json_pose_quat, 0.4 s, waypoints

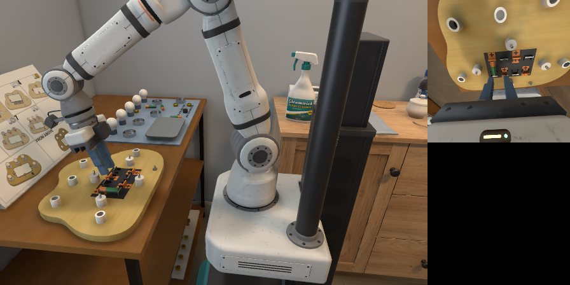R 429 125 872, -27 0 -96, 2 -100 -1, 22. Base. Camera 78 702 1261, 12 -88 -46, -99 -13 0
{"arm": {"position": [0.429, 0.125, 0.872], "rotation": [0.002, -0.990, -0.009, 0.139], "gripper": 0.022}, "base": [0.000, 0.000, 0.000]}

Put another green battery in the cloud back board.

{"arm": {"position": [0.453, -0.015, 0.883], "rotation": [0.000, -0.991, -0.030, 0.134], "gripper": 0.024}}
